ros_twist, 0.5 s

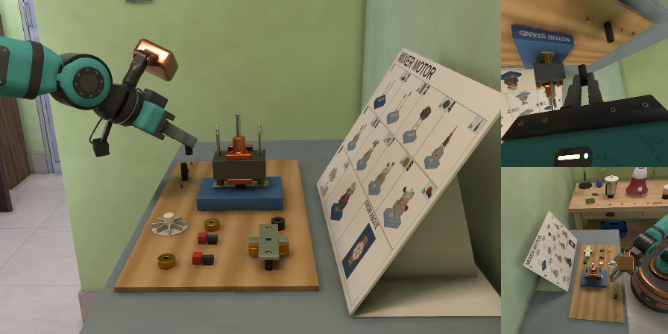R 619 362 114, 68 43 -59, -53 85 0, 13. Camera 691 -532 379, 5 94 -34, 100 -6 -3

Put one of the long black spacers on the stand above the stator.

twist: {linear: {x: 0.080, y: -0.070, z: 0.116}, angular: {x: 0.00, y: 0.00, z: 0.00}}
gripper: {position: 0.000}
